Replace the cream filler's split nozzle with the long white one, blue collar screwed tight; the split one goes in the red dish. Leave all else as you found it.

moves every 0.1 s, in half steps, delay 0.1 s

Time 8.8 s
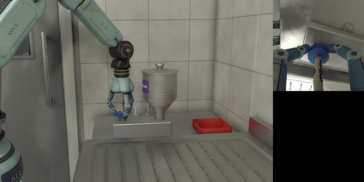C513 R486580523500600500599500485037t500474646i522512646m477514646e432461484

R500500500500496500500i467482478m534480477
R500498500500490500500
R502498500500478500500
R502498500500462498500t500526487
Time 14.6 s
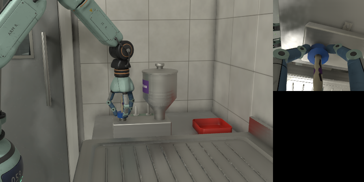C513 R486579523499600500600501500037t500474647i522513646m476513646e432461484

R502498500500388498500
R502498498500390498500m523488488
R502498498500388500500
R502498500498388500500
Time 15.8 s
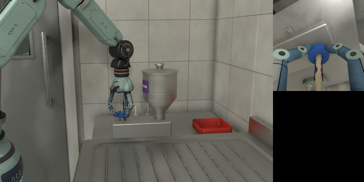C513 R486579522500600500420500560037t500474646i522513647m477514646e432461484

R502496502500386498500
R502496502500396498500
R502496502500434500500
R502498500502476500500
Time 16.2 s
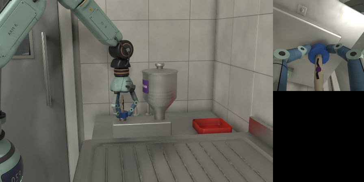C513 R486579522500600499400500492037t500474646i523514647m477514646e432461484

R502498500502496500500
Ri476486487m522486489
hold
Rt500515494i482489491m517489492
R500498502500500500500t500505499i494496498m506496498
Rt500499500i501500500m499500500
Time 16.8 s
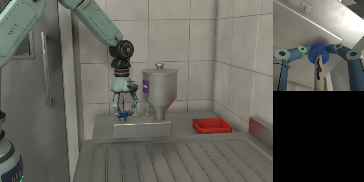C513 R486579522500600500400500491038t500474647i523514647m476514647e432461484

R500498502500508500500t500497500i503501500m497501500
R500498500500524500500t500495500i504502500m496502500
R500500500500558500500t500493499i506503499m494503499
R500500500500592500500t500494500m497502500
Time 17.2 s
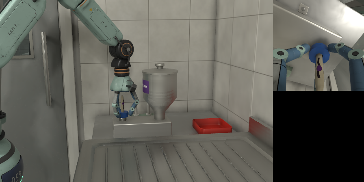C513 R486579523500600500403500522050t500468646i528517647m472517646e432461484

R500500500500608500500t500497500i503501500m498501500
R500500500500610500500
R500500500500610500500i500499500
R500500500500612500500
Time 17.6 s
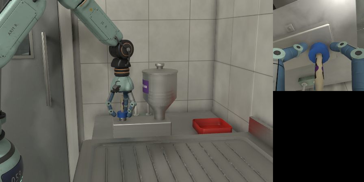C513 R486579523500600500441500581053t500466647i530517647m471517647e432461484

R500502500500612500500
R500502500500610500500
R500500500500610500500
R500500500502612500500
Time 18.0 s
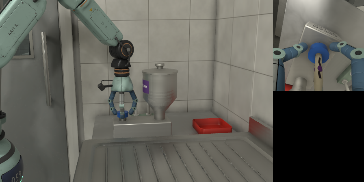C513 R486579523500600499521501598053t500466647i530517646m470517647e432461484

R500500500502610500500
R500500500500612500500
R500500500500612500500
R500500500500612500500
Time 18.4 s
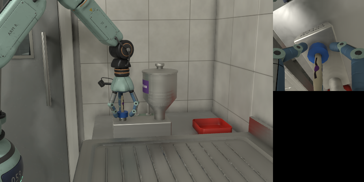C513 R486579523500600500586500550053t500466647i530517646m470517647e432461484

R500500500500610500500
R500500500500610500500
R500500500500612500500
R500500500500612500500t500506500i495498500m505497500
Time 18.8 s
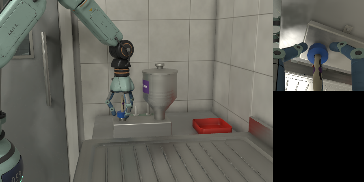C513 R486579523500600500592500460052t500466647i530517646m471517647e432461484

R500500500502612500500t500502500i498499500m502498500
R500500500502602500500t500508498i490495497m510494497
R500500498500562500500t500505500i496498500m504497500
R500500500500510500500m499500500
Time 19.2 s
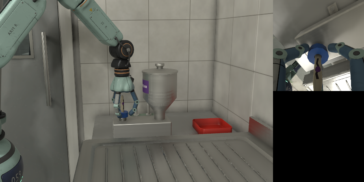C513 R486579522500600500556500417040t500471646i524514645m476514646e432461484

R502500502500452500500t500502500i499500501m502498500
R502500500500410500500t500509496i490494496m512493495
R500500498500390500500t500515493i482489491m522489490
R500500498500388498500t500517493i481489490m524489489
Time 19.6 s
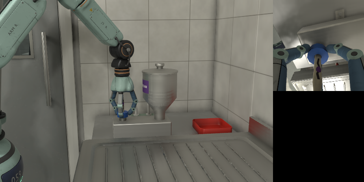C513 R486579523499600500591501458038t500472646i523513646m476513646e432461484

R500498500500388498500t500517493i480489490m523489489
R502498500500388500500
R502498500498386500500m521488490
R502498500500388500500i479490490
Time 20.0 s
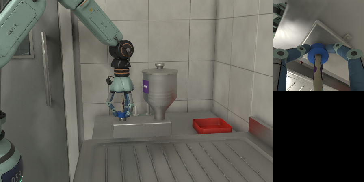C513 R486579523500600500587500549037t500473646i523512645m477514646e432461484

R502498500500388500500
R502498498500388500500
R502498498500388500500
R502498500500388498500
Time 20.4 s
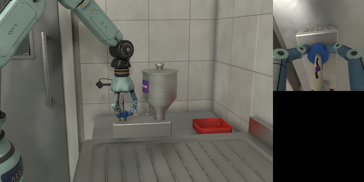C513 R486579523499600500532500595037t500473646i523512646m478514646e432461484

R502498500500390498500
R502498500500390500500
R504498500500388500500i478491489m520487489
R504498500500388498500
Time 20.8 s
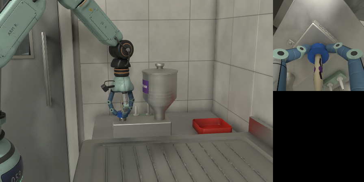C513 R486579523499600500443500582037t500473646i523513646m477514646e432461484

R504496500500388498500
R504496500500388500500
R504498500500388500500
R502496500500396498500
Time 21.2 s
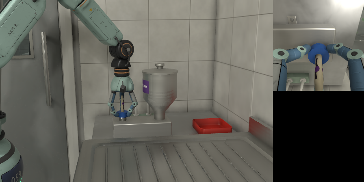C513 R486579522499600500403499523037t500474646i523514646m477514646e432461484

R502496502500434498500
R502498502500476498500
hold
R502496502500500500500
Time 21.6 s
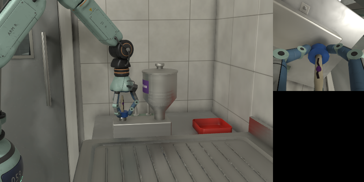C513 R486579522500600500400500494037t500474646i522514646m477514646e432461484

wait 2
Rt500511495i484491492m516489492
Rt500504499i494497498m506496498
R502498502500508500500t500499500i501501500m499501500
R502498502500522500500t500497500i502502500m497502500
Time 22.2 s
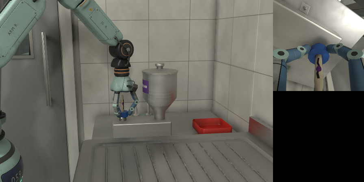C513 R486579522500600500400500495040t500473646i524514646m476515646e432461484

R502498500500558500500t500495500i503502500m496502500
R500498500500592500500
R500500500500608500500
R500502500500610500500m499500500
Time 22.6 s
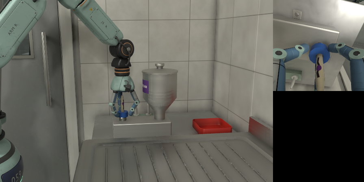C513 R487578523500600500414500551048t500468646i527516646m472517646e432461484

R500502500500612500500t500499500i501501500
R500500500500612500500i502501500m499500500
R500500500500610500500t500499500
R500500500500610500500t500499500
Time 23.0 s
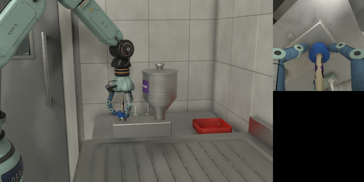C513 R487579523500600500480500598050t500468646i528517646m472517646e432461484

R500500500500610500500m499500500
R500500500500612500500t500499500
R500500500500612500500
R500500500500612500500
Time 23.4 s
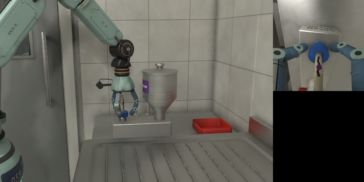C513 R487579523500600500559500581051t500466646i529517646m471517646e432461484

R500500500502610500500
R500500500502610500500
R500500500500612500500
R500500500500610500500
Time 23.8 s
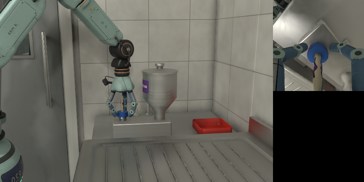C513 R487579523500600500598500521051t500466646i529517646m471517646e432461484

R500500500500610500500
R500500500500612500500t500505500i496497500m505497500
R498502500500610500500t500501500i499499500m502499500
R498502500500602500500t500507498i491495497m509495497
